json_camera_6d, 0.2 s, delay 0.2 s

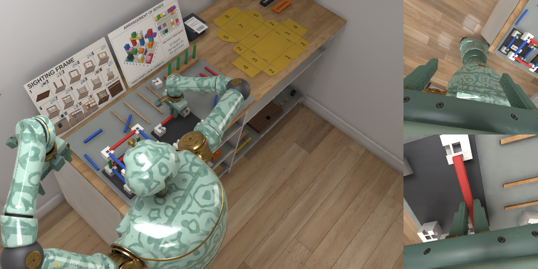R -128 -96 1885, -8 55 83, -73 -60 32, 11. L -416 112 1155, -8 55 83, 45 -72 52, 110. Base. Camera 1612, 9 -55 -83
{"right": {"position": [-0.128, -0.096, 1.885], "rotation": [-0.673, 0.581, -0.457, -0.734, -0.597, 0.324], "gripper": 0.011}, "left": {"position": [-0.416, 0.112, 1.155], "rotation": [-0.889, -0.417, 0.191, 0.451, -0.722, 0.524], "gripper": 0.110}, "base": [0.000, 0.000, 0.000]}

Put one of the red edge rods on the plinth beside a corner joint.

{"right": {"position": [-0.130, -0.089, 1.893], "rotation": [-0.680, 0.575, -0.456, -0.728, -0.606, 0.321], "gripper": 0.000}, "left": {"position": [-0.416, 0.112, 1.156], "rotation": [-0.889, -0.417, 0.191, 0.451, -0.722, 0.524], "gripper": 0.110}, "base": [0.000, 0.000, 0.000]}
